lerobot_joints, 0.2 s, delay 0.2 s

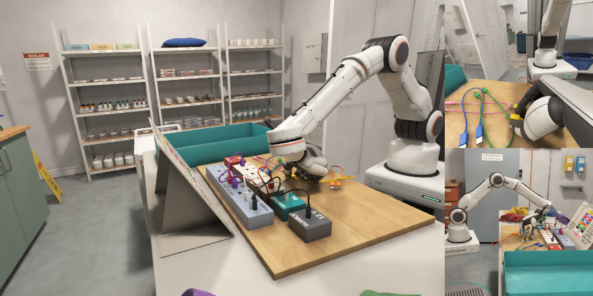R joints 7 41 82 -72 134 158, 497 -202 44, -22 -58 -78, -95 30 4, 5, tips 21 47 177, 22 86 178, 9 61 105, -14 57 94, -30 56 84. Torso joints 390. Base. Camera 1134 312 388, -53 -80 -29, -82 57 -6
{"j1.pos": 7.0, "j2.pos": 41.1, "j3.pos": 81.7, "j4.pos": -72.1, "j5.pos": 133.6, "j6.pos": 157.6, "grip.pos": 4, "thumb_x.pos": 21.0, "thumb_y.pos": 47.1, "thumb_z.pos": 177.0, "index_x.pos": 22.2, "index_y.pos": 86.0, "index_z.pos": 177.7, "middle_x.pos": 8.9, "middle_y.pos": 61.4, "middle_z.pos": 105.2, "ring_x.pos": -13.9, "ring_y.pos": 57.2, "ring_z.pos": 94.0, "little_x.pos": -30.1, "little_y.pos": 55.5, "little_z.pos": 84.2, "t1.pos": 390.1, "forward.pos": 0.0, "left.pos": 0.0, "turn_left.pos": 0.0}

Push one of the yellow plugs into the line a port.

{"j1.pos": 7.0, "j2.pos": 41.0, "j3.pos": 82.7, "j4.pos": -70.3, "j5.pos": 131.4, "j6.pos": 159.4, "grip.pos": 4, "thumb_x.pos": 21.6, "thumb_y.pos": 46.9, "thumb_z.pos": 177.0, "index_x.pos": 22.2, "index_y.pos": 86.2, "index_z.pos": 178.0, "middle_x.pos": 8.7, "middle_y.pos": 61.4, "middle_z.pos": 105.6, "ring_x.pos": -14.0, "ring_y.pos": 56.6, "ring_z.pos": 93.7, "little_x.pos": -29.7, "little_y.pos": 55.4, "little_z.pos": 84.2, "t1.pos": 390.0, "forward.pos": 0.1, "left.pos": 0.0, "turn_left.pos": 0.0}
